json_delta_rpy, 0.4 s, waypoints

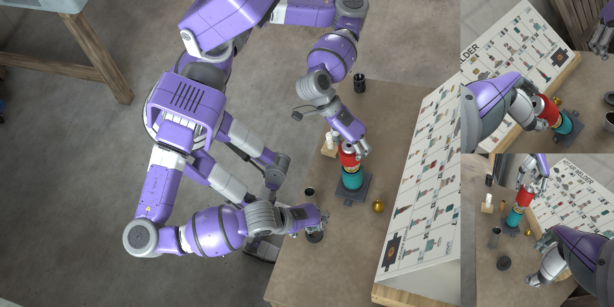R 382 -293 183, 1 0 -100, 71 71 0, 58, tips 15 10 124, 24 84 126, 6 83 125, -10 40 66. L 433 -54 216, 1 0 -100, -94 34 -1, 52, tips 15 -12 124, 25 -79 125, 6 -79 125, -11 -42 56. Base. Camera 709 -817 1527, -38 42 -82, 91 35 -23

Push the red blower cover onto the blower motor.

{"right": {"position": {"x": 0.1, "y": -0.2, "z": -0.1}, "thumb": {"thumb_x": 0.1, "thumb_y": 0.1, "thumb_z": 0.0}, "index": {"index_x": 0.0, "index_y": 0.2, "index_z": 0.0}, "middle": {"middle_x": 0.0, "middle_y": 0.1, "middle_z": 0.0}, "ring": {"ring_x": 0.0, "ring_y": -0.2, "ring_z": -0.7}}, "left": {"position": {"x": -0.2, "y": 0.7, "z": -21.4}, "rotation": {"roll": 0.5, "pitch": 0.2, "yaw": 0.5}, "grip": 0.39, "thumb": {"thumb_x": 3.0, "thumb_y": -28.0, "thumb_z": -5.0}, "index": {"index_x": -3.0, "index_y": 14.0, "index_z": -2.0}, "middle": {"middle_x": -0.2, "middle_y": 14.2, "middle_z": -3.3}, "ring": {"ring_x": 0.0, "ring_y": -1.0, "ring_z": -1.0}}, "base": {"forward": -0.1, "left": 0.2, "turn_left": 0.0}}
